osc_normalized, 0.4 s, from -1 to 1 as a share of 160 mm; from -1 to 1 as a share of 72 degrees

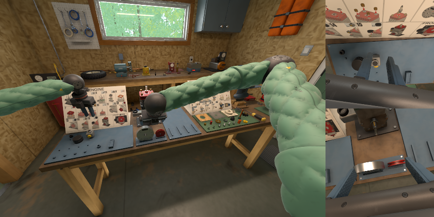R 636 -95 149, 57 -1 -82, -1 -100 0, 106. L 817 270 141, 10 -2 -99, -29 -96 -1, 31. Base. Camera 150 -22 516, 83 -23 -50, -26 -97 0

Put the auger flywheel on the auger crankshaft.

[-0.001, 0.002, 0.001, 0.000, 0.000, 0.000, -0.92, -0.060, 0.496, -0.332, -0.006, -0.013, 0.039, 0.44, 0.000, 0.000, 0.000]
